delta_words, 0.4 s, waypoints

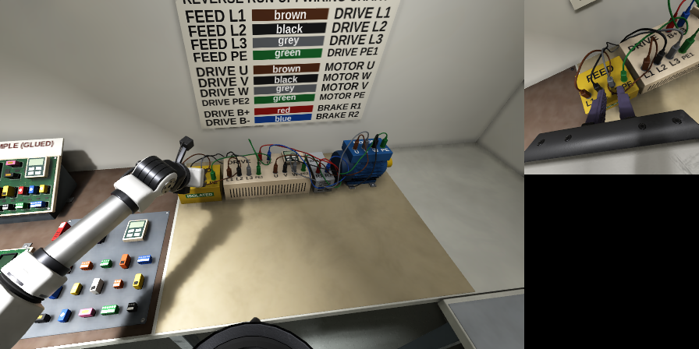R -195 479 499, 9 69 72, 99 1 -13, 20. Base. Head -6 43. Camera 608, 0 69 73, 100 0 0

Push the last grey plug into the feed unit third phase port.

R right 3 up 45 near 58 open 40
